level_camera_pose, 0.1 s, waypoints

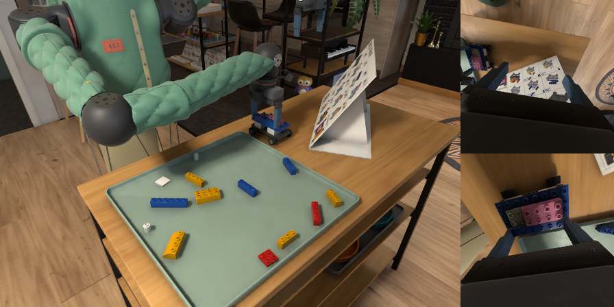R 104 484 936, 0 100 0, 64 0 -77, 95. L 282 258 1202, 0 100 0, 82 0 57, 110. Base. Camera 558, -2 55 83, 100 3 0
R526621484500600500564500423095 L571565551500600500582500557110 B500500500

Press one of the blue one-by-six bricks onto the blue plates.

R526623484500600500563500423085
